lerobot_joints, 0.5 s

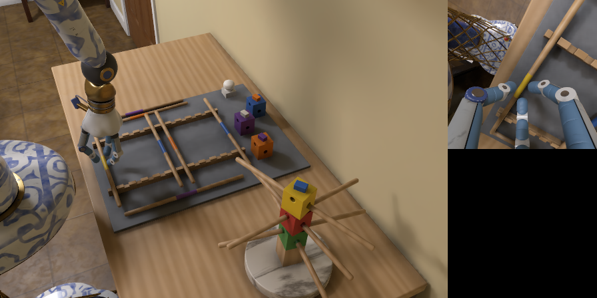R joints -25 26 -1 136 9 25 14, 312 124 53, -14 0 -99, 99 0 -14, 22, tips 0 -19 146, 16 9 146, -17 10 147. Torso joints 573. Base. Camera 272 -706 807, 29 67 -68, 92 -40 0
{"j1.pos": -24.5, "j2.pos": 26.3, "j3.pos": -1.3, "j4.pos": 136.2, "j5.pos": 9.3, "j6.pos": 25.5, "j7.pos": 14.4, "grip.pos": 16, "thumb_x.pos": 0.0, "thumb_y.pos": -19.0, "thumb_z.pos": 146.4, "index_x.pos": 16.2, "index_y.pos": 9.3, "index_z.pos": 146.2, "middle_x.pos": -16.9, "middle_y.pos": 9.7, "middle_z.pos": 147.0, "t1.pos": 573.1, "forward.pos": 0.0, "left.pos": 0.0, "turn_left.pos": 0.0}

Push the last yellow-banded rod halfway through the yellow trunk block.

{"j1.pos": -23.9, "j2.pos": 30.0, "j3.pos": -0.6, "j4.pos": 135.9, "j5.pos": 9.9, "j6.pos": 21.9, "j7.pos": 13.7, "grip.pos": 16, "thumb_x.pos": 0.0, "thumb_y.pos": -19.0, "thumb_z.pos": 146.4, "index_x.pos": 16.1, "index_y.pos": 9.1, "index_z.pos": 146.2, "middle_x.pos": -16.7, "middle_y.pos": 10.3, "middle_z.pos": 147.0, "t1.pos": 573.2, "forward.pos": 0.2, "left.pos": -0.2, "turn_left.pos": 0.0}
